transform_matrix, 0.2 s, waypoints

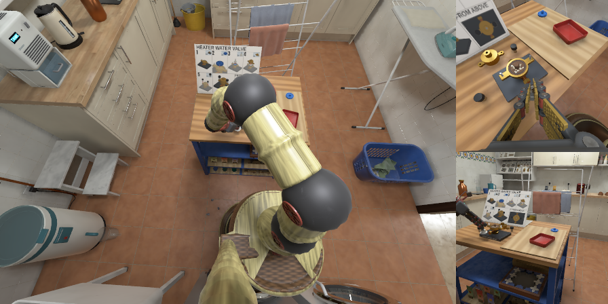R 594 135 104, 47 -44 -76, -68 -73 0, 6. Camera 35 195 956, 41 0 -91, 0 -100 0
matrix: 0.558 -0.683 0.471 0.594 -0.522 -0.730 -0.441 0.135 0.645 0.000 -0.764 0.104; gripper: 0.006

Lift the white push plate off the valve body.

matrix: 0.561 -0.682 0.469 0.586 -0.525 -0.731 -0.436 0.137 0.640 -0.002 -0.768 0.067; gripper: 0.000
